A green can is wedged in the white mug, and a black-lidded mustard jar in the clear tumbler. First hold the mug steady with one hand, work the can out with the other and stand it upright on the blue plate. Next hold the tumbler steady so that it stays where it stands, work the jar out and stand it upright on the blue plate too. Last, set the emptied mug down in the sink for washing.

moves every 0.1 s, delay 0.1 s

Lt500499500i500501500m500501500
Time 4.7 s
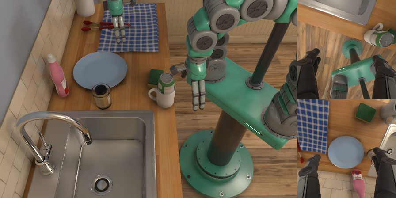C551 R465671485500600500524500403126t500425646i512574647m488574647e527590489 L534670400500600500476500597126t500575645i512426647m488426647e596591404

R503501497500501500500t500506500i500494500m500494500 L500502500500501501500t500494500i500506500m500506500
R507501494500503500500t500512500i500489500m500489500 L500503501501502502500t500488500i500512500m500512500
R514502486500506500500t500511500i500489500m500489500 L500506503503505505500t500495501i500504501m500504501
R522504477500509500500t500509499i500490499m500490499 L499509504504509509500t500484503i500512503m500512503
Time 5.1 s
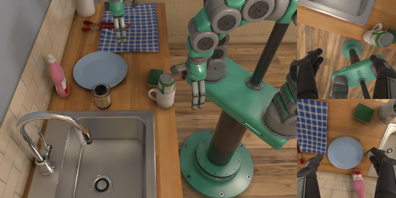C551 R467671483500600500521500402114t500434646i512565647m488565647e529590488 L534671400498600501478498597114t500566646i512435647m488435647e597591403

R531505468500513500500t500506500i500496500m500496500 L498511505505512513500t500500499i500503499m500503499
R537506464500516500500t500504500i500497500m500497500 L498513507506514516500t500501498i500501498m500501498
R540507461500517500500t500504502i500493501m500493501e537503467 L498515508507515517500t500503498i500496498m500496498
R541507460499517499500t500497500i500498500m500498500e538505466 L499516507507516517500t500487501i500509501m500509501
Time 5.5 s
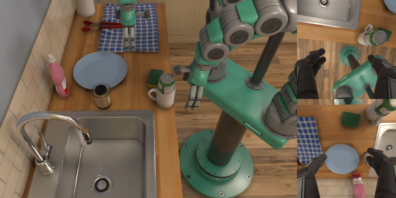C551 R480673469499600501502501400100t500441646i512558647m488558647e540590479 L533677403480597511497488599108t500564646i512438647m488438647e606593396

R541507460499517499500t500499500 L498515507507516517500t500499500i500501500m500501500
R540507459499517499500t500513500i500491500m500491500 L498516508507516517500i500499500m500499500
R540507459500517500500t500502499i500501499m500501499 L498516507507515517500
R541507460500517499500 L498516507507515517500
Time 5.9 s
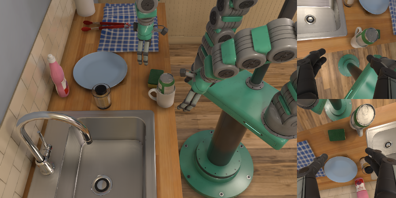C551 R497677452499600500477500403088t500447647i512552647m488552647e556593465 L531683406463589527523481595105t500561646i512440647m488440647e616601382

R538507462499516499500t500494499e535514473 L497516507507516517500
R533505466499514499500i500503500m500503500e531514477 L497516507507516517500
R525503474499510500500 L497516507507515517500
R517502483499507499500 L497516507507515517500e507549465
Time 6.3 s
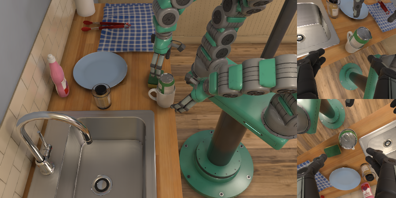C551 R512679438499600501456500410097t500442646i512557646m488557646e572599453 L530690410451575545549481585107t500563646i512439647m488439647e622616366

R509502491 L496516506507515517500e503548469
R503501496500501499500 L497517507507516517500e498546472
L496517507507516516500e493540476
R500500500 L496516506507515516500e488532479
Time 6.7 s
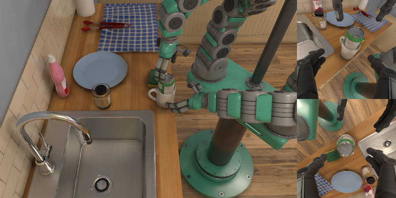C551 R516680434500600500452500412098t500442646i512557646m488557646e576601450 L528696414447556563570487570107t500563646i512438647m488438647e623637352

L496518506506514515500e483528482
L496519506504512513500e482526485
L496521505503509509500e482522489
L497520504502505506500e485517493
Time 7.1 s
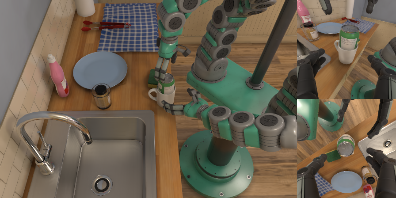C551 R516680434500600500452500412098t500442646i512557647m488557647e576601450 L527704417450540577583498555107t500563646i512438647m488438647e617650345

L498517503e489510496
L499511502500501501500e493504499
L499507501
hold
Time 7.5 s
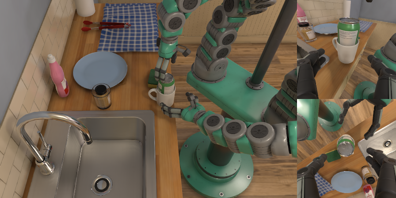C551 R516680434500600500452500412098t500442646i512557647m488557647e576601450 L526710418451537579585500552107t500563646i512438647m488438647e613655342

hold
Rt500502500i500499500m500499500 Lt500499500
R500504500t500507500i500494500m500494500 L499502503t500494500i500505500m500505500
R500509501t500506500i500488500m500488500 L496504508t500495500i500510500m500510500e491498504
R501517502t500508500i500495500m500495500 L492508515t500491500e483498506
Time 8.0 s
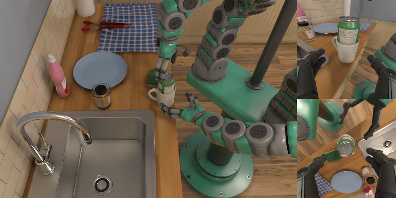C551 R516680434500600500452500412094t500445646i512556646m488556646e576601450 L526710418452537579585500552104t500561646i512439647m488439647e612655342

R501524502t500506500i500495500m500495500 L489511520499500500500t500493501i500504501m500504501e478501509
R501528501t500499500i500497500m500497500 L488513523t500503500i500500499m500500499e476503510
R500529501t500509500i500488500m500488500 L487513524t500501499i500502499m500502499e475503512
R500525500t500499500i500498500m500498500 L489511521t500499499e477503511
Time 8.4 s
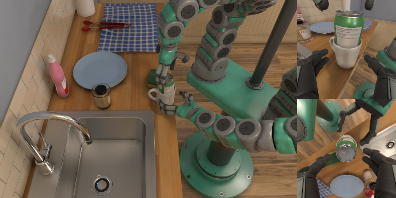C551 R516690435500600500452500412079t500451646i512548646m488548646e575605449 L521715426452538579585500552090t500554646i512447647m488447647e603656346

R500521500t500503500i500497500m500497500 L491509517500500499500t500493500i500505500m500505500e482502509
R500513500t500499500i500504500m500504500 L494506511t500480500i500515500m500515500e488501506
R500507500 L497504506t500499500i500499500m500499500e493501504
L499502502e498500502
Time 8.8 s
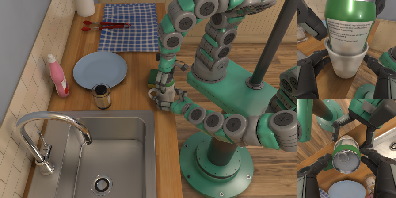C551 R516699435500600500452500412072t500454646i512543647m488543647e574608448 L517719433452538579586500552077t500548646i512454647m488454647e595657349

Ri500501500m500501500 L499501501t500507499i500494500m500493500
Li500497500m500497500
Lt500501500i500499500
Rt500502500i500497500m500497500 Lt500495500i500503500m500503500
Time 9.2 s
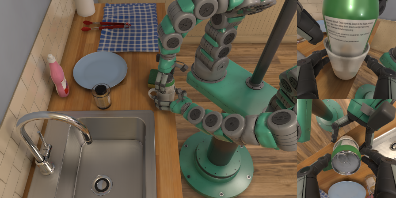C551 R516699435500600500452500412075t500454646i512545647m488545647e574608448 L517719434452538579585500552087t500553645i512449647m488449647e594657350

Rt500504500i500495500m500495500 Lt500493500i500505500m500505500
Rt500504500i500495500m500495500 Lt500495500i500505500m500505500
Rt500504500i500495500m500495500 Li500505500m500505500
Rt500504500i500495500m500495500 Li500505500m500505500
Rt500505500i500495500m500495500 Lt500499500i500505500m500505500
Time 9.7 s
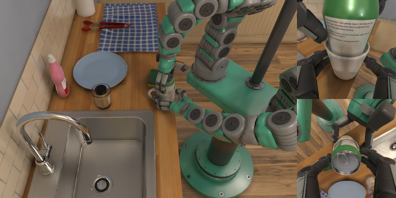C551 R516699435500600500452500412066t500458646i512540647m488540647e574608448 L517719433452538579585500552076t500547645i512454647m488454647e594657350

Rt500500499i500495500m500495500 Lt500502500i500499500m500505500
Rt500499500i500499500m500495500 Lt500489500i500509500m500509500
Rt500507499i500496499 Lt500474497i500519498m500518498
Rt500521497i500487498m500488498 Lt500464492i500527495m500526495
Rt500533491i500477495m500479495
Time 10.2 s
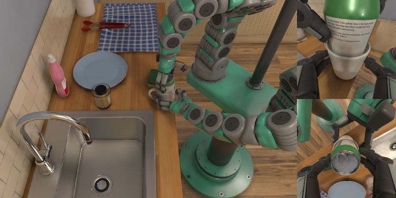C551 R516699435500600500452500412060t500459646i512536646m488535647e574608448 L517719434452538579585500552071t500545646i512457647m488458647e594657350

Rt500536489i500474494m500475493 Lt500464491i500530494m500529494
Rt500536489i500472493m500472493
Rt500535489
R500498499
R500494500
R500489500
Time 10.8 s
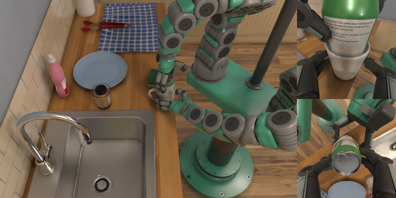C551 R516699435500600500452500412057t500462645i512536646m488535647e574608448 L517719434452538579585500552070t500544645i512457647m488458647e594657350

R500480500
R501471500
R501465500
R500462500e504487504
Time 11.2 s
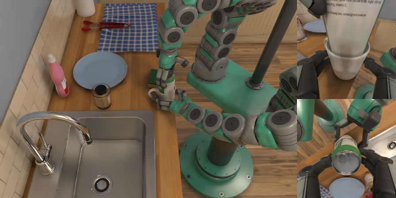C551 R516692435500600500452500412057t500462645i512536646m488535647e575605449 L517719433452538579585500552070t500544645i512457647m488458647e594657350

R499462500
R499465501
R500474500
R500483500
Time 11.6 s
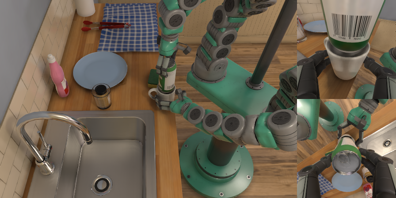C551 R516676435500600500452500412057t500462645i512536646m488535647e577599451 L517719433452538579585500552070t500544645i512457647m488458647e594657350

R500492500
hold
hold
hold
